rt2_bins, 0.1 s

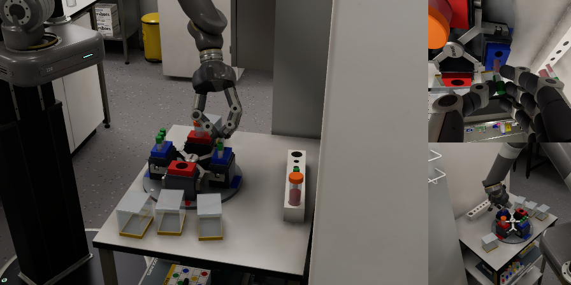R 582 163 999, 44 -37 -82, 80 58 17, 10, tips 0 -16 175, 30 8 176, 0 17 179, -30 11 176. Base. Camera 1343 -735 1637, -57 65 -50, 76 65 -2

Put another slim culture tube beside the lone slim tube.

0 128 128 122 128 128 128 255 128 128 128 128 128 128 128 128 128 128 128 128 128 128 128
